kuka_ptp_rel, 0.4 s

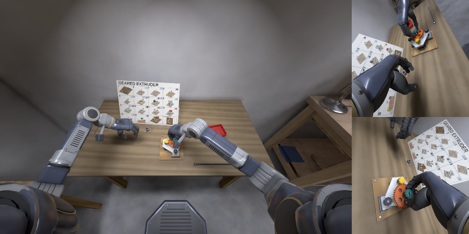R joints 33 37 -80 91 35 -60 2, 470 5 99, 0 0 -100, 67 74 0, 30, tips 14 24 125, 24 68 126, 6 69 125, -10 41 57, -22 42 51. L joints 65 47 -71 81 77 -80 -65, 477 259 127, 0 0 -100, -35 94 0, 39, tips 15 -20 124, 24 -74 125, 6 -73 125, -10 -40 66, -22 -39 60. Torso joints 716. Base. Head 0 50. Camera 110 1 733, 64 0 -77, 0 -100 0

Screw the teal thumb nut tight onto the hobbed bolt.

R: PTP_REL {A1 -4.58, A2 10.15, A3 1.40, A4 -12.64, A5 33.82, A6 -2.39, A7 -43.92}
R: GRIP(37.1)
R: SET_thumb({thumb_x 0.5, thumb_y -1.0, thumb_z 0.0})
R: SET_index({index_x -1.0, index_y 1.1, index_z -1.0})
R: SET_middle({middle_x 0.0, middle_y 1.2, middle_z -0.1})
R: SET_ring({ring_x 0.1, ring_y -0.4, ring_z 6.9})
R: SET_little({little_x 0.7, little_y -1.4, little_z 5.9})
L: PTP_REL {A1 0.11, A2 -0.03, A3 -0.02, A4 0.11, A5 0.00, A6 -0.04, A7 -0.01}
L: GRIP(38.8)
